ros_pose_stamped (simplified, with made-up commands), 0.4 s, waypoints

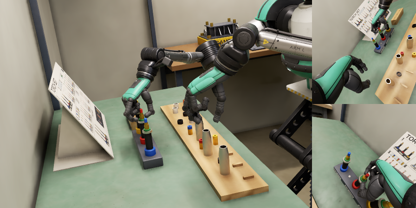R 651 1 90, -5 17 -98, 91 42 2, 15, tips 17 26 106, 18 67 108, 6 44 65, -10 42 58, -22 41 53. L 522 288 179, 0 0 -100, -87 49 0, 29, tips 15 -25 124, 24 -68 125, 6 -68 125, -10 -40 66, -21 -39 59. Base. Camera 774 1106 519, -15 -93 -32, -97 20 -12
right_pose: {position: {x: 0.6508, y: 0.0007, z: 0.0898}, orientation: {x: -0.537, y: -0.839, z: -0.058, w: 0.070}}
right_gripper: {position: 0.0146}
right_thumb: {thumb_x: 0.0171, thumb_y: 0.0261, thumb_z: 0.1062}
right_index: {index_x: 0.0177, index_y: 0.0669, index_z: 0.1077}
right_middle: {middle_x: 0.0064, middle_y: 0.0443, middle_z: 0.0654}
right_ring: {ring_x: -0.0101, ring_y: 0.0418, ring_z: 0.0579}
right_little: {little_x: -0.0218, little_y: 0.0408, little_z: 0.0526}
left_pose: {position: {x: 0.5223, y: 0.2876, z: 0.1788}, orientation: {x: 0.503, y: -0.864, z: -0.001, w: 0.002}}
left_gripper: {position: 0.0285}
left_thumb: {thumb_x: 0.0152, thumb_y: -0.0249, thumb_z: 0.1238}
left_index: {index_x: 0.0237, index_y: -0.0684, index_z: 0.1254}
left_middle: {middle_x: 0.0062, middle_y: -0.0685, middle_z: 0.1251}
left_ring: {ring_x: -0.0098, ring_y: -0.0401, ring_z: 0.0662}
left_little: {little_x: -0.0214, little_y: -0.0390, little_z: 0.0595}
base: {forward: 0.0000, left: 0.0000, turn_left: 0.000}

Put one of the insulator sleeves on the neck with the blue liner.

right_pose: {position: {x: 0.6507, y: 0.0007, z: 0.1012}, orientation: {x: -0.537, y: -0.839, z: -0.059, w: 0.070}}
right_gripper: {position: 0.0175}
right_thumb: {thumb_x: 0.0165, thumb_y: 0.0232, thumb_z: 0.1060}
right_index: {index_x: 0.0172, index_y: 0.0686, index_z: 0.1077}
right_middle: {middle_x: 0.0064, middle_y: 0.0437, middle_z: 0.0732}
right_ring: {ring_x: -0.0101, ring_y: 0.0413, ring_z: 0.0618}
right_little: {little_x: -0.0219, little_y: 0.0403, little_z: 0.0572}
left_pose: {position: {x: 0.5198, y: 0.2837, z: 0.1723}, orientation: {x: 0.478, y: -0.878, z: -0.001, w: 0.002}}
left_gripper: {position: 0.0289}
left_thumb: {thumb_x: 0.0152, thumb_y: -0.0252, thumb_z: 0.1238}
left_index: {index_x: 0.0237, index_y: -0.0686, index_z: 0.1254}
left_middle: {middle_x: 0.0062, middle_y: -0.0687, middle_z: 0.1251}
left_ring: {ring_x: -0.0099, ring_y: -0.0407, ring_z: 0.0658}
left_little: {little_x: -0.0211, little_y: -0.0390, little_z: 0.0592}
base: {forward: 0.0000, left: 0.0004, turn_left: 0.000}
